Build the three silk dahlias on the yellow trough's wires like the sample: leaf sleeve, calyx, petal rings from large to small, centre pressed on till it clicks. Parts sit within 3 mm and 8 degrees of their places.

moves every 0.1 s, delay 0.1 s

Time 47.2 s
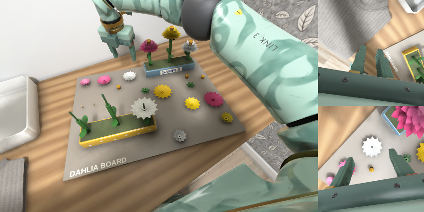C553 R460587370504598517597501474071e518527320 L392551253500600500548499587022e366522191 E476554

R500544500
R500532500
R500516499
R500505499500500500500
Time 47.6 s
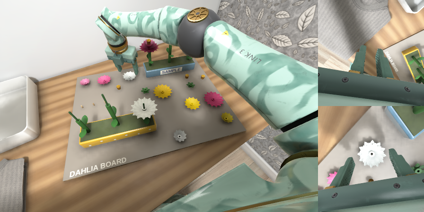C553 R460601370504598517597501474071e518535320 L392551253501600500548499587022e366522191 E476554

hold
hold
R501505500500501500500
R501509500500501500497
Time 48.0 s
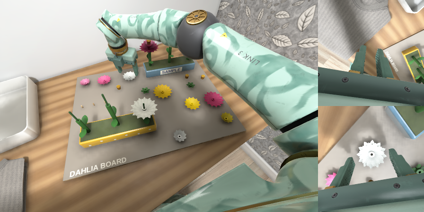C553 R460603370504598517596501473071e517536320 L392551253501600500548499587022e366522191 E476554

R500510499
R500508499
R500505500
R500502500
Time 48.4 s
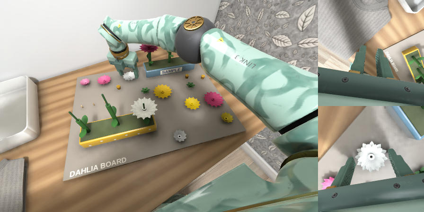C553 R460606370504598517596501473068e517538319 L392551253501600500548499587022e366522191 E476554

hold
R501500499500500500497
hold
R501499500500500500497
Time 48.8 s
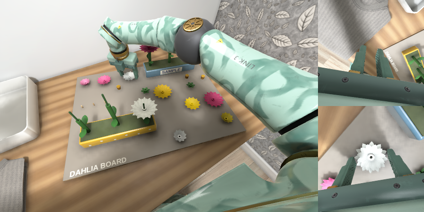C553 R460606370504598517596501473063e517539320 L392551253501600500548499587022e366522191 E476554

R500499500
R500499500500501500497
hold
R501498499
